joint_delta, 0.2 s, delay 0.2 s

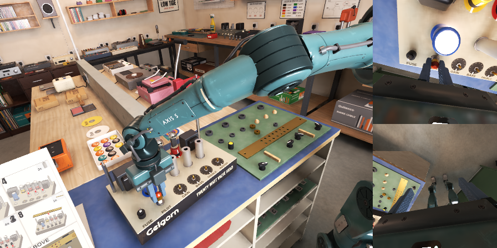R joints 102 12 -85 79 -80 99 -112, 481 -10 324, 0 0 -100, 0 -100 0, 110. L joints 78 133 -123 61 121 -59 -30, -128 730 92, 0 -1 -100, 79 -61 0, 19. Torso joints 502. Base. Camera -475 520 542, 82 24 -52, 21 -97 -12

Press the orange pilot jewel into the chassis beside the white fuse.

L519494482491496508499490 B500500500
